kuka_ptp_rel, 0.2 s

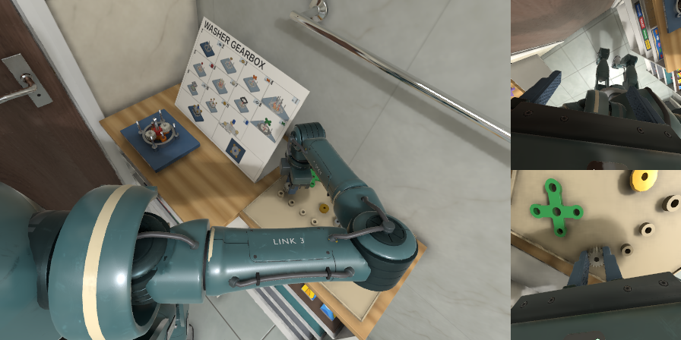R joints 86 91 -103 101 -94 73 -82, 350 -506 24, 0 -1 -100, -100 -6 0, 24. L joints 167 54 -110 109 -33 115 -119, 241 243 453, 0 0 -100, 0 -100 0, 110. Torso joints 372. Base. Camera -56 -344 679, 57 -7 -82, -2 -100 8

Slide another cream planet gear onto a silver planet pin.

R: PTP_REL {A1 0.86, A2 0.65, A3 1.33, A4 0.68, A5 0.31, A6 2.17, A7 -0.10}
R: GRIP(13.4)
